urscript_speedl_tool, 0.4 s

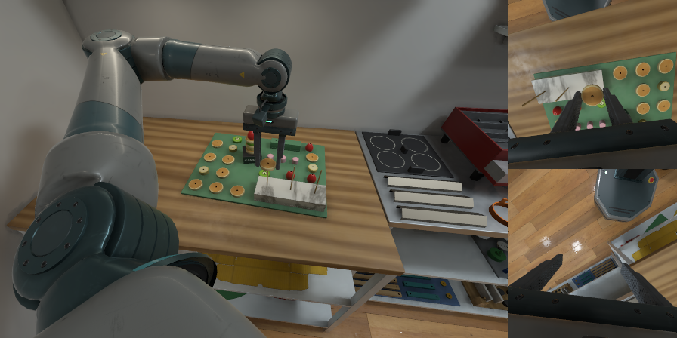R 464 341 19, 0 100 0, -68 0 73, 128. L 41 431 470, 0 100 0, -98 0 21, 47. Base. Head 47 44. Camera 579, 0 70 72, 100 0 0

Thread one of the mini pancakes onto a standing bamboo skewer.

speedl(in_tool([0.000, 0.000, 0.000, 0.00, 0.00, 0.00]), a=5) # right
rq_move(0) # right
speedl(in_tool([-0.004, -0.001, 0.152, 0.00, 0.00, 0.00]), a=5) # left
rq_move(167) # left
set_base([0.000, 0.000, 0.000])
set_head([0.00, 0.00])
